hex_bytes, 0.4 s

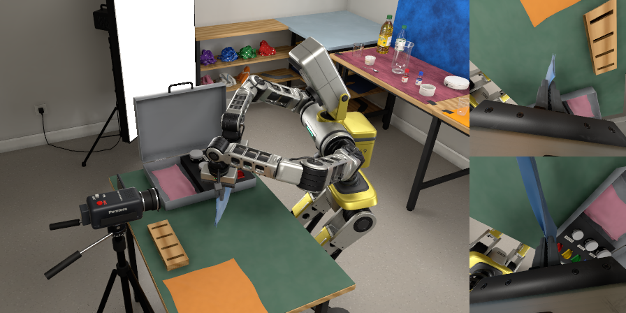R 18 928 1375, 4 99 17, -97 1 23, 3. L -22 929 1199, 3 99 17, -97 -1 22, 3. Base. Camera 1130, 2 54 84, 100 -3 0

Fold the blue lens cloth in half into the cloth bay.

7FD805801800800800FFF7FB805801800800800F44800800800
